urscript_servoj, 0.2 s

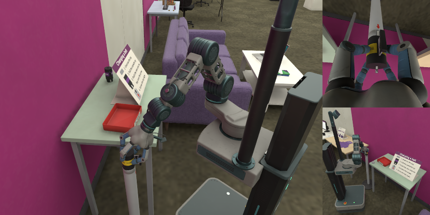R joints 18 -109 30 104 19 19 -18, 318 447 108, 30 42 -86, -20 91 37, 52, tips 0 -34 155, 35 0 156, 0 36 156, -36 0 156. Torso joints 586. Base. Camera -269 854 833, 57 -59 -56, -72 -69 0
servoj([0.3212, -1.8965, 0.5308, 1.8181, 0.3259, 0.3238, -0.3097])
rq_move(173)
set_thumb([0.000, -0.034, 0.155])
set_index([0.035, 0.000, 0.156])
set_middle([0.000, 0.036, 0.156])
set_ring([-0.036, 0.000, 0.156])
set_torso([0.586])
set_base([0.000, 0.000, 0.0000])

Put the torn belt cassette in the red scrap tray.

servoj([0.3212, -1.9042, 0.4867, 1.8239, 0.3402, 0.3536, -0.3202])
rq_move(196)
set_thumb([0.000, -0.011, 0.144])
set_index([-0.007, 0.000, 0.131])
set_middle([0.000, -0.007, 0.132])
set_ring([0.006, 0.000, 0.131])
set_base([0.000, 0.000, -0.0003])
